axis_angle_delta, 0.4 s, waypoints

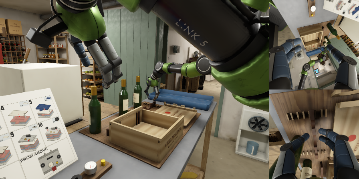R 462 -678 89, 0 0 -100, -86 50 0, 25, tips 0 -22 146, 12 20 147, -12 20 147. L 615 115 371, -3 -60 -80, 76 -53 38, 70, tips 0 44 145, 12 -43 147, -12 -43 147. Base. Camera 509 452 408, 7 -97 -23, -100 -7 2

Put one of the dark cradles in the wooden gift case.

right position: 0.2 0.2 -4.6; gripper: 2.5; thumb: 0.0 0.0 0.0; index: 0.0 0.0 0.0; middle: 0.0 0.0 0.0
left gripper: 7.0; thumb: 0.0 -0.1 0.0; index: 0.0 -0.1 0.0; middle: 0.0 -0.1 0.0
base: 0.0 0.0 0.0
